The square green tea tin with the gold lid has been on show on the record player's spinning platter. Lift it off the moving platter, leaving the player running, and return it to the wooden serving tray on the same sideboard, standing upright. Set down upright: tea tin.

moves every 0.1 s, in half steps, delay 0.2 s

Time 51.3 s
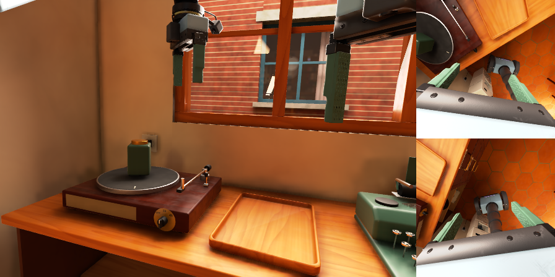C508 R544504305500600500545500411110e557459232 L490489390499600500545501411110e416436380

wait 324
L490506516501498498500
L481512533505494494500
L467520552507490489500
L455526566511488486500
L448530576514486485500
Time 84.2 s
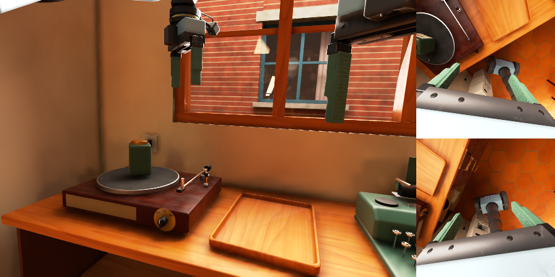C508 R545504305499600500545500411110e557459232 L487491395502600503548501412110e410441382

L445532581514486485500
L454530568512488486500
L464524555511490488500
L473522548512490490500e520670513
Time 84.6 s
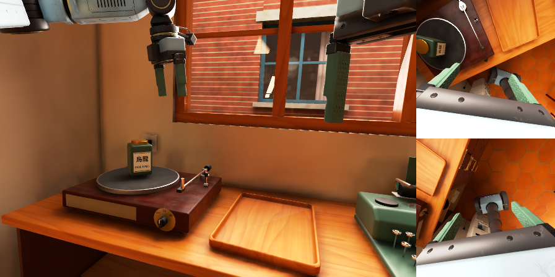C508 R544504305500600500545500411110e557459232 L476497411513598512556503417110e398464385

L466526554511488488500e520640496
L447534568514486485500e494606479
L436536578518484482500e469580467
L432538581518482482500e461556466
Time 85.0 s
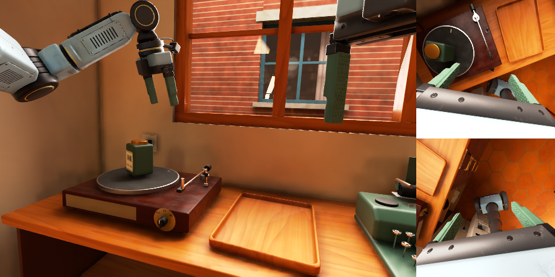C508 R545504305499600500545500411110e557459232 L470502422522595522563503422110e400495385

L433536583516482483500e467550466
L434538578514482485500e480552468
L434538574513482488500e488546472
L435538568509484489500
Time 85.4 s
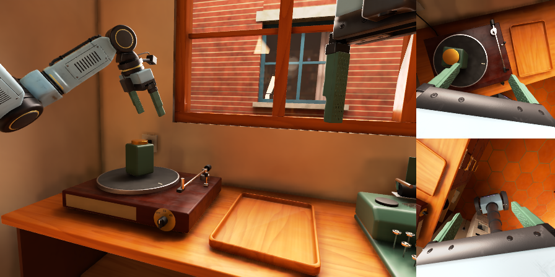C508 R544504305499600500545500411110e557459232 L456510439531588535572502431110e394507378

L440536558508488491500
L449532545507490494500
L462522532505492496500
L473516523503496497500
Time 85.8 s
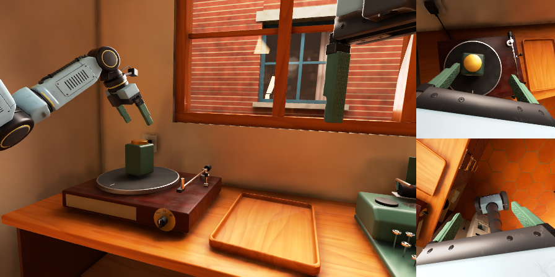C508 R544504305500600500545500411110e557459232 L443518453534583544579500439110e393514374

L485510513
L493504504500498500500
hold
hold
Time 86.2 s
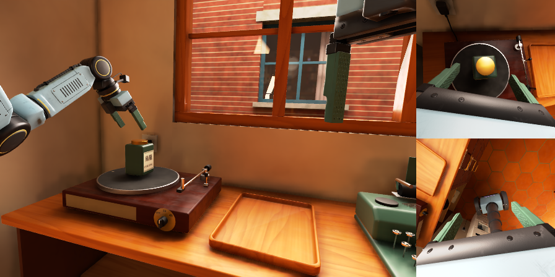C508 R544504305500600500545500411110e557459232 L438521457534582546580500441110e393515373

hold
hold
hold
hold
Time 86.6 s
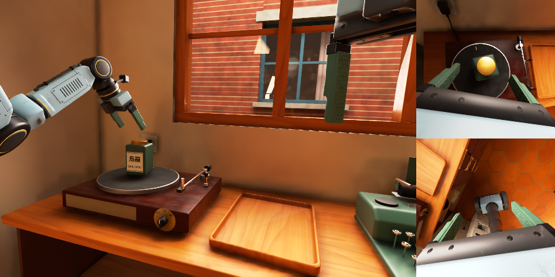C508 R544504305500600500545500411110e557459232 L438521457534582547581500441110e393515373

hold
hold
hold
hold
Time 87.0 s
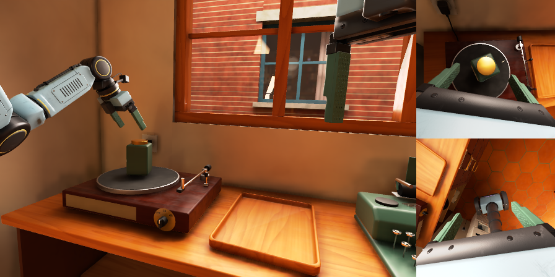C508 R544504305500600500545500411110e557459232 L438521457534582547581500441110e393515373

hold
hold
hold
hold
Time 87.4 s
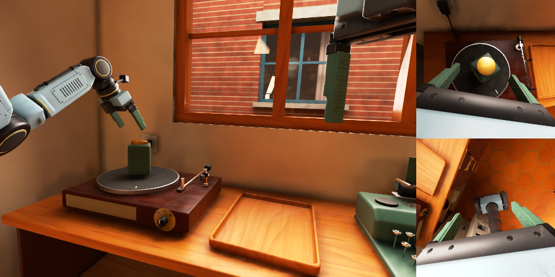C508 R544504305500600500545500411110e557459232 L438521457534582547581500441110e393515373

hold
hold
hold
hold
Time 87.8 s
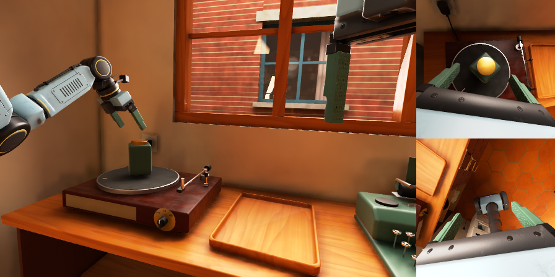C508 R544504305500600500545500411110e557459232 L438521457534582547581500441110e393515373

hold
hold
hold
hold
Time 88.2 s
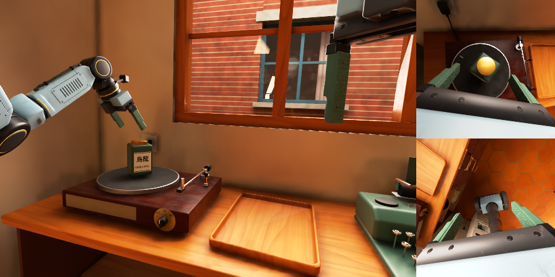C508 R544504305500600500545500411110e557459232 L438521457534582547581500441110e393515373

hold
hold
hold
hold
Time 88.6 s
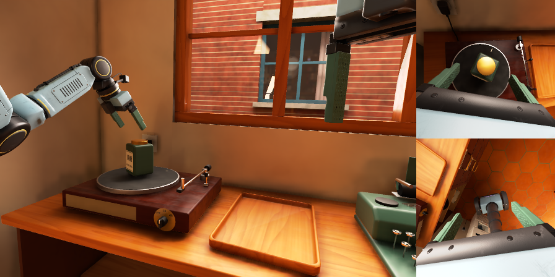C508 R544504305500600500545500411110e557459232 L438521457534582547581500441110e393515373

hold
hold
hold
hold
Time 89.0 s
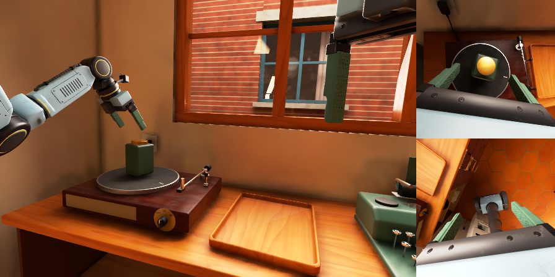C508 R544504305500600500545500411110e557459232 L438521457534582547581500441110e393515373

hold
hold
hold
hold
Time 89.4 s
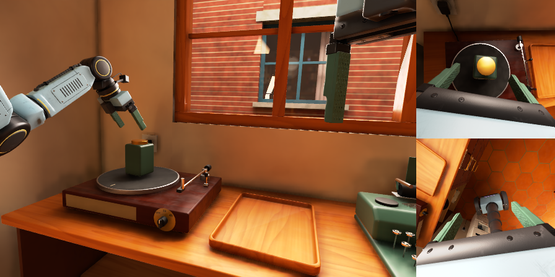C508 R544504305500600500545500411110e557459232 L438521457534582547581500441110e393515373

hold
hold
hold
hold
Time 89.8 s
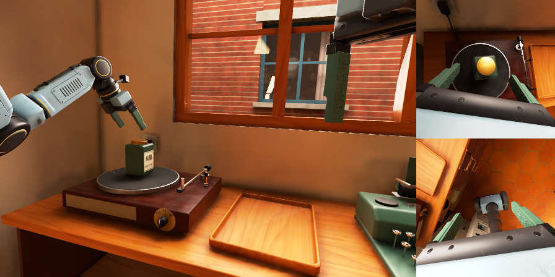C508 R544504305500600500545500411110e557459232 L438521457534582547581500441110e393515373

hold
hold
hold
hold
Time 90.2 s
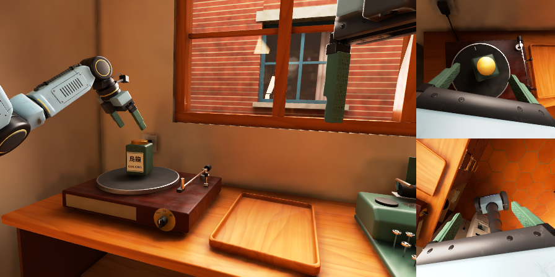C508 R544504305500600500545500411110e557459232 L438521457534582547581500441110e393515373

hold
hold
hold
hold
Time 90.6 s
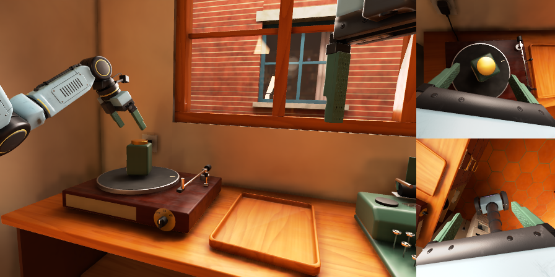C508 R544504305500600500545500411110e557459232 L438521457534582547581500441110e393515373

hold
hold
hold
hold
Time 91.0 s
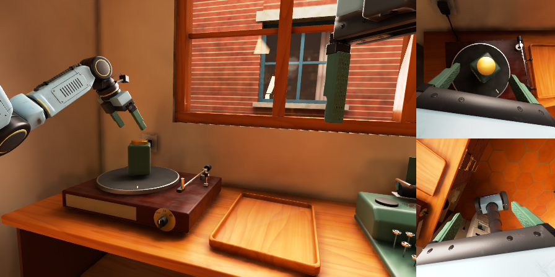C508 R544504305500600500545500411110e557459232 L438521457534582547581500441110e393515373

hold
hold
hold
hold
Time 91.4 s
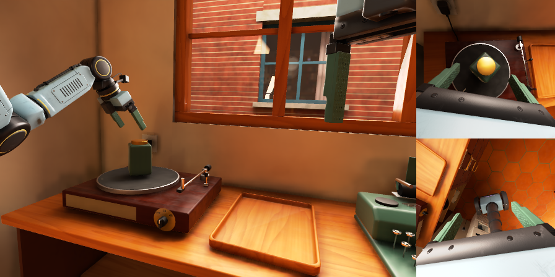C508 R544504305500600500545500411110e557459232 L438521457534582547581500441110e393515373

hold
hold
hold
hold
